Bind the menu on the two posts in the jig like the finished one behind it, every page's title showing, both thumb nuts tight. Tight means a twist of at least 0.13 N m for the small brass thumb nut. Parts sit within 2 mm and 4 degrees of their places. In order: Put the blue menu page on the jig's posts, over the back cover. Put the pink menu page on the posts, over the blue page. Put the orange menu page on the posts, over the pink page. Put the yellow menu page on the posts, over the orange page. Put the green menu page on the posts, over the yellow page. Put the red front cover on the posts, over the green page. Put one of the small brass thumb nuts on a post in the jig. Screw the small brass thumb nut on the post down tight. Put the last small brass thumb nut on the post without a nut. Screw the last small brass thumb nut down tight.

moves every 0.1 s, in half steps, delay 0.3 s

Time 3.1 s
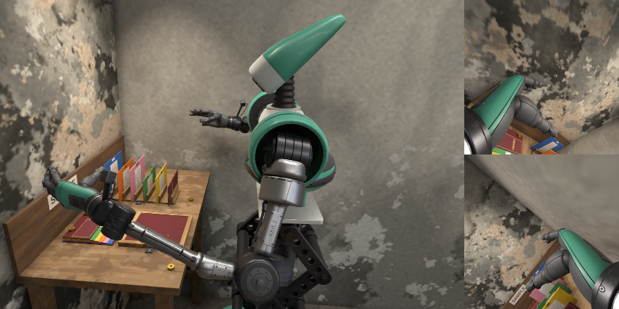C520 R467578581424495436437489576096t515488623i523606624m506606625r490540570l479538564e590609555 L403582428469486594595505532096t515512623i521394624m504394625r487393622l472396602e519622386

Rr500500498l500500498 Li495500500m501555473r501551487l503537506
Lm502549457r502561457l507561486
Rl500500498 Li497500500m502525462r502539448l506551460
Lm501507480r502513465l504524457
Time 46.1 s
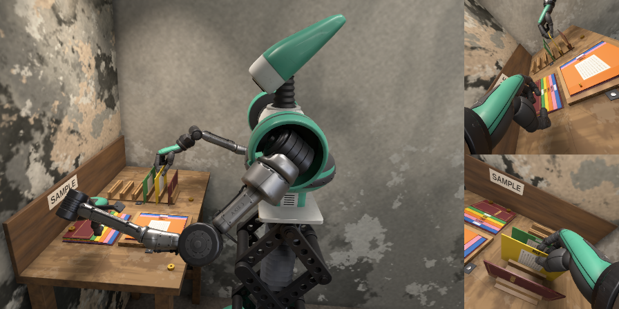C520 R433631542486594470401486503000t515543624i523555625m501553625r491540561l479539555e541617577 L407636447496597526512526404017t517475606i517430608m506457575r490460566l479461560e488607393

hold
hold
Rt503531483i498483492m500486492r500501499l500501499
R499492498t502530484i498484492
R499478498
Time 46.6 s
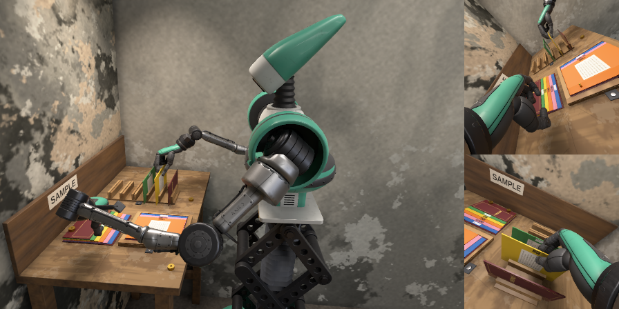C520 R433631542486594470401486503000t516543624i522555625m506554625r490541558l479540553e541617577 L407636447496597526512526404017t517475606i517430608m506457575r490460566l479461560e488607393

R499464496497502499500t501531484i492486493r500501499l500501499
R497448492496504495500
R496436489493510492500t502530485r500501499
R493434485487518487500t503529486i499485494m504486492r500501499
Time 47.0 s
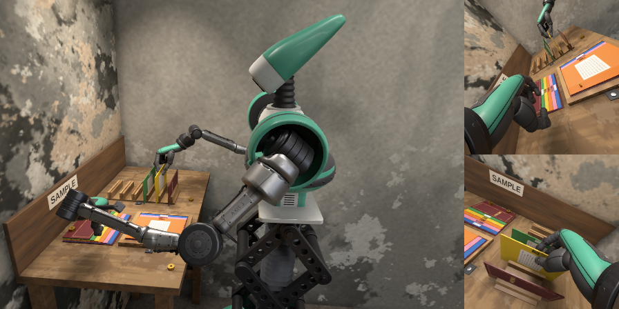C520 R432628542486594470401486504000t516542624i526553625m501552624r490541557l478541552e539617578 L407636447496597526512526404017t517475606i517430608m506457575r490460566l479461560e488607393

R489436480484522484500
R486442475481524481500t502528486i499484493m503487493
R486450471481524481500t500528486i497483492m501489494
R489460466481524481500
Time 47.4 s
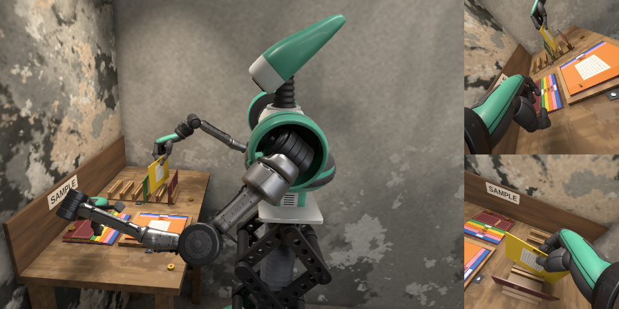C520 R431615539489593464401494514000t516543624i522556625m504553624r490543556l478542551e528615578 L407636447496597526512526404017t517475606i517430608m506457575r490460566l479461560e488607393

R491468461481524481500
R494476456480524479500t500528486i499484493m498491495
R497486453479526480500
R502494449479526482500
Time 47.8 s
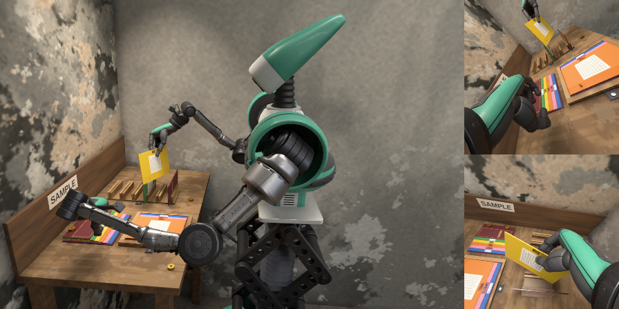C520 R429605532494588452406511532000t516543624i521555625m508553624r490543555l478542551e514614573 L407636447496597526512526404017t517475606i517430608m506457575r490460566l479461560e488607393

R506502448479524482500m499487493
R508508447481524481500e487500485
R512516446481524481500e494492506
R517522448479524482500e502502499
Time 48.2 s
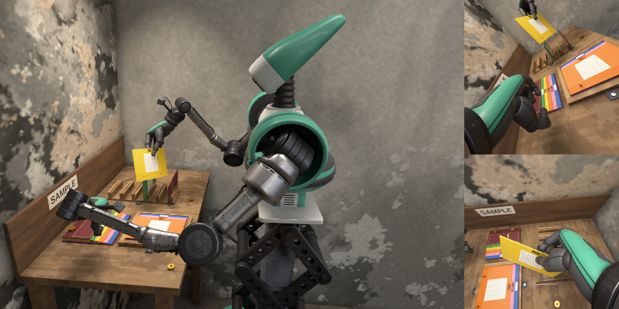C520 R428603521496580440416530546000t515543624i524554625m506555625r490543555l478542551e507616564 L407636447496597526512526404017t517475606i517430608m506457575r490460566l479461560e488607393

R521526449477524482500e507520477
R523530448479524482500e513528464
R525534448479524482500
R527536449479526482500
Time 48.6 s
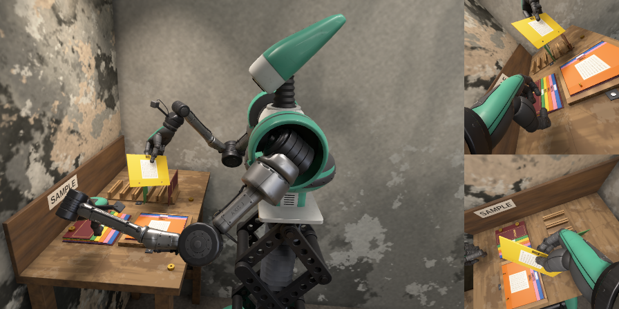C520 R431606509494570429431549554000t515543624i524554625m506555625r490543555l478542551e507617563 L407636447497597526512526404017t517475606i517430608m506457575r490460566l479461560e488607393

R528540451479526482500
R529542455479524482500
R528544457479524482500
R529546459479524482500
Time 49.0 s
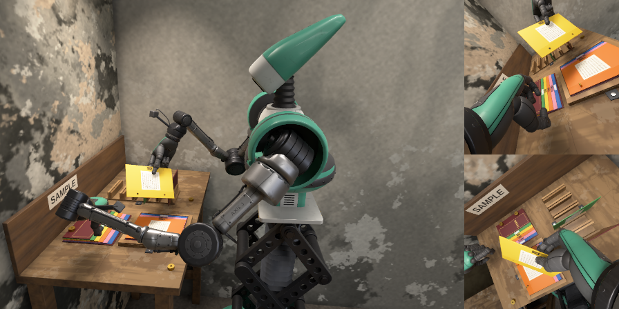C520 R436613497489559420450566556000t515543624i524554625m506555625r490543555l478542551e512623554 L407636446496597526512526404017t517475606i517430608m506457575r490460566l479461560e488607393

R530548463479524482500
R527548468479524482500e551516488
R525548473479526482500e546510504
R520546479480524483500e546510498
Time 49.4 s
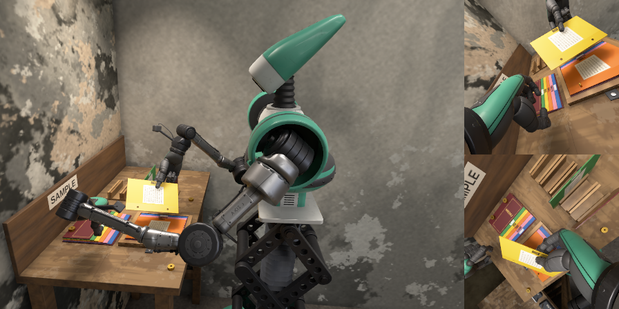C520 R442623488481548414470580552000t515543624i524554625m506555625r490543555l478542551e523629546 L407636447497597526512526404017t517475606i517430608m506457575r490460566l479461560e488607393

R516542484482522485500e544508492
R510532491485518486500e529504499
R506522494489512491500
hold
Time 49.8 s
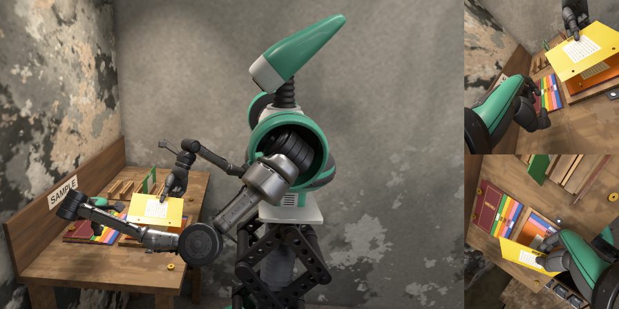C520 R446633482470538412489590542000t515543624i524554625m506555625r490543555l478542551e533631545 L407636447497597526512526404017t517475606i517430608m506457575r490460566l479461560e488607393

R500502500
hold
hold
hold
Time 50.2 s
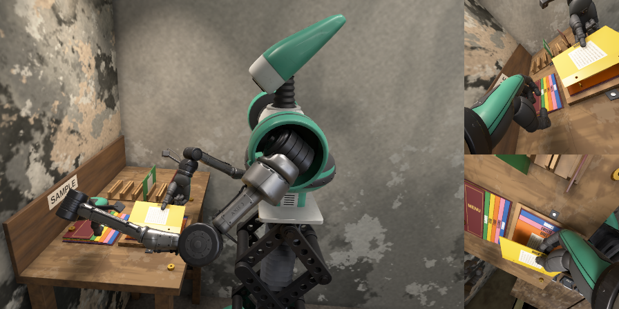C520 R447637481466534412497593537000t515543624i524554625m506555625r490543555l478542551e535632545 L407636447497597526512526404017t517475606i517430608m506457575r490460566l479461560e488607393

Rt502527487
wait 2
R499502498499502496500
R501506497500504494500
R501508496499504492500e492500501
R501512496499506492500e489498506
R499514498500504494500e493498504
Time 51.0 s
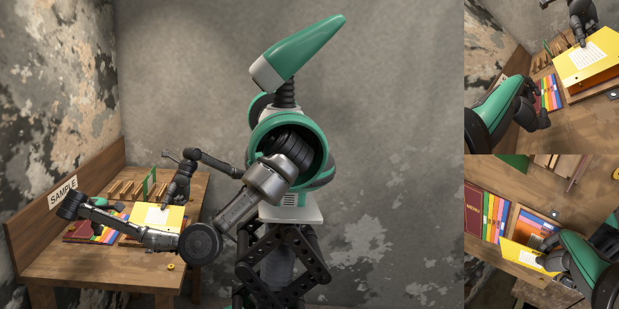C520 R447638481465534413500593537000t515543624i524554625m506555625r490543555l478542551e535632544 L407636447496597526512526404017t517475606i517430608m506457575r490460566l479461560e488607393

R500514500501502496500
R500514500
R502516499
R502514499
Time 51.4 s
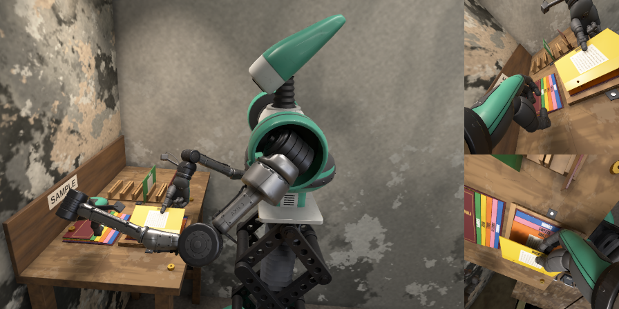C520 R447641480465536414506593537000t515543624i524554625m506555625r490543555l478542551e534631545 L407636447496597526512526404017t517475606i517430608m506457575r490460566l479461560e488607393

R500510500
hold
R500502500
hold
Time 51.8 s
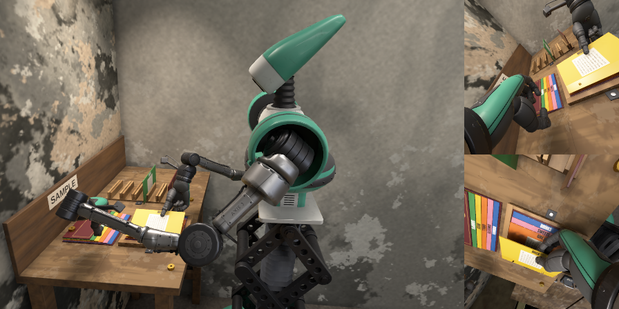C520 R447644480465536414506593537000t515543624i524554625m506554625r490543555l478542551e535632545 L407636446496597526512526404017t517475606i517430608m506457575r490460566l479461560e488607393

Ri496484493
R501498502t502521491i497488495m500490495
R501498504t500507497i498496498m500496498
R500498506t499500500i499501500m499500500
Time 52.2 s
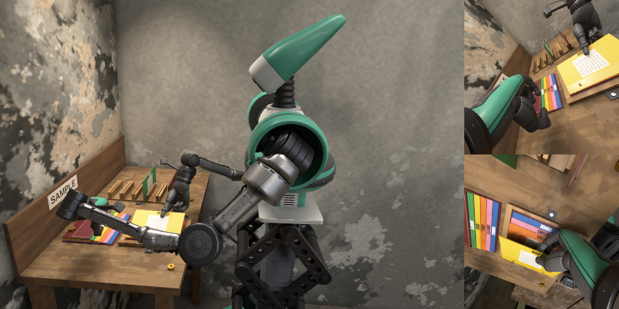C520 R447644480465536414506593537000t515542624i525554625m506554625r490543555l478542551e535632545 L407636447496597526512526404017t517475606i517430608m506457575r490460566l479461560e488607393

R500498513504500499500t500499500i500502500m499501500
R502498520508500499500t500499500i500502500m500502500
R504498524511500501500t500499500i500503500m500502500
R504498524513500500500t500494499i500505500m500506500r500499502l500499501
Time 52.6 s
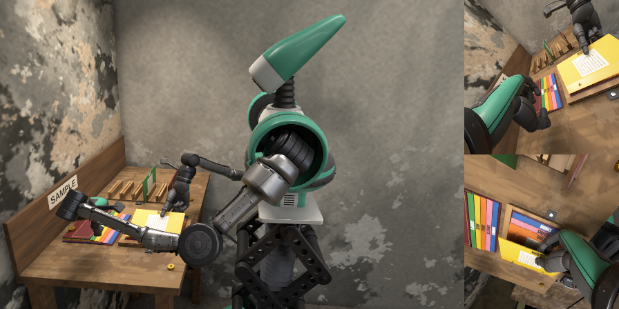C520 R447644481465537414506593537001t515540625i524555625m506556625r490543555l478542551e535631546 L407636446496597526512526404017t517475606i517430608m506457575r490460566l479461560e488607393

R499492523513500500500t500489500i500510500m500510500
R494482521513496502500m500507500r500499505l501498505
R479462520515490506500t500494500i500504500r500499504l501499503
R463440516516486510500r500499507l501499505
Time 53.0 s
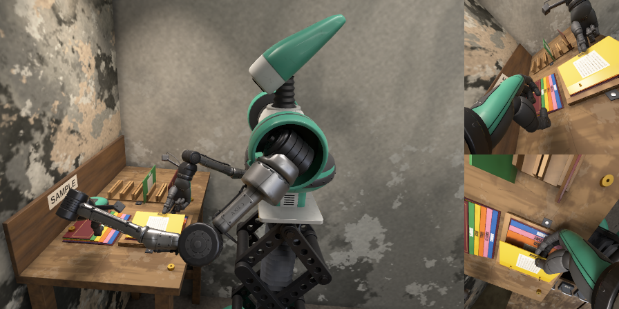C520 R447643486465544418506589545013t515534624i524562625m506563625r490542557l478541552e534631548 L407636447496597526512526404017t517475606i517430608m506457575r490460566l479461560e488607393

R451422512515482512500l500499504
R446412509515480512500i499499500r500500504l500499504e407468505
R444408510515480512500l500500502
R448412509513480513500e411452512
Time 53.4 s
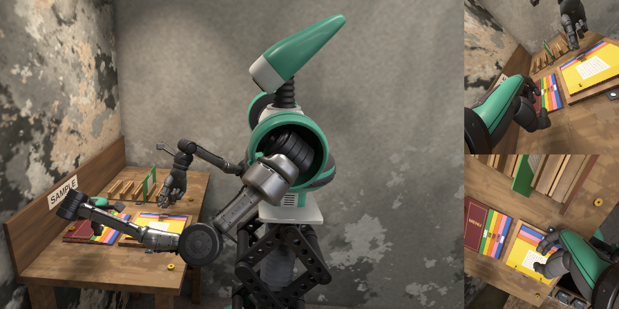C520 R441632490470551420496583555022t515529624i524566625m506566625r490540564l479539557e521628550 L407636447496597526512526404017t517475606i517430608m506457575r490460566l479461560e488607393

R458428507510482511500e428450526
R469448508507488508500e447454530
R482472504504494505500e472474518
R496490501
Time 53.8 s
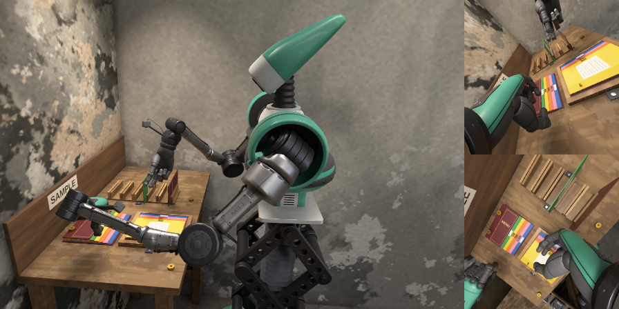C520 R430614492477557421480576561022t515528624i523565625m506566625r490541566l478539559e502618553 L407636446496597526512526404017t517475606i517430608m506457575r490460566l479461560e488607393

R502498499
hold
hold
hold
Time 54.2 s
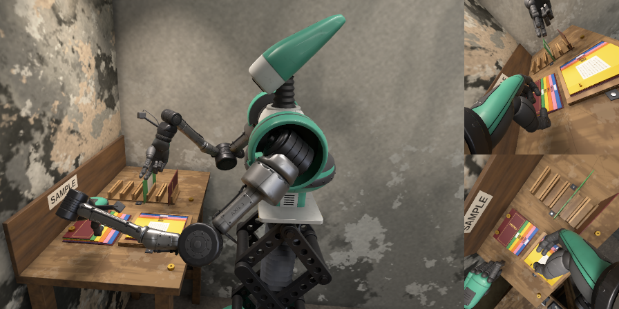C520 R428610493478558422477575562022t515528624i523565625m506566625r490541566l478539559e499615555 L407636447497597526512526404017t517475606i517430608m506457575r490460566l479461560e488607393

R500500500
hold
R500500500
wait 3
R499502504501496502500
R497504509502490506500
R493508517503482509500e515504512
R491510524505476515500e520508515
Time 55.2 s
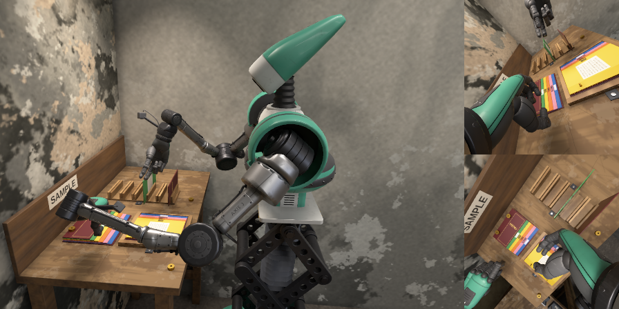C520 R428611493478558421476575562022t515528624i523565625m506566625r490541566l478539559e499615556 L407636447496597526512526404017t517475606i517430608m506457575r490460566l479461560e488607393

R489514531506470519500e524508522
R487516538509466522500e528506527
R488516546513462527500e533504529
R488516552516460530500e536504532
